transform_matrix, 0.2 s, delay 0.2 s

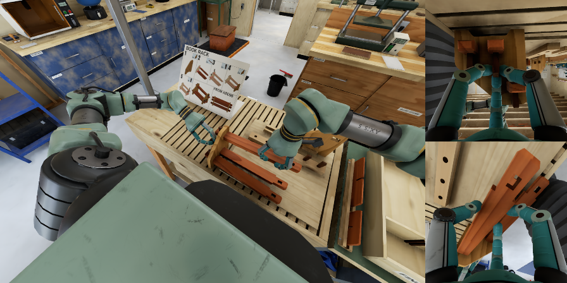R 422 11 160, 7 0 -100, -100 3 -7, 41, tips 0 -35 147, 20 15 144, -20 15 144. L 405 263 95, 1 -85 -53, 88 25 -39, 8, tips 0 13 146, 12 -7 146, -8 -4 145. Base. Camera 87 44 616, 48 33 -81, 57 -82 0
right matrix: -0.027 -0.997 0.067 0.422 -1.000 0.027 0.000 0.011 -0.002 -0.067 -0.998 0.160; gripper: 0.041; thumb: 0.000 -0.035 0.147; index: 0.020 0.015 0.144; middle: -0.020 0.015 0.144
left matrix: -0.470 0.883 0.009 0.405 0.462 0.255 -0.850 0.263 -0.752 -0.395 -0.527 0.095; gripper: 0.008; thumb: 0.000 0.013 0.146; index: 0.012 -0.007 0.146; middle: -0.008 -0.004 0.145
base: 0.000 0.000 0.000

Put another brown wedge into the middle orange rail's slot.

right matrix: -0.026 -0.997 0.068 0.421 -1.000 0.026 0.000 0.011 -0.002 -0.068 -0.998 0.160; gripper: 0.026; thumb: 0.000 -0.021 0.143; index: 0.018 0.005 0.142; middle: -0.021 0.008 0.143
left matrix: -0.472 0.881 0.008 0.406 0.475 0.262 -0.840 0.262 -0.743 -0.393 -0.542 0.095; gripper: 0.000; thumb: 0.000 0.011 0.145; index: 0.010 -0.003 0.145; middle: -0.007 -0.004 0.145
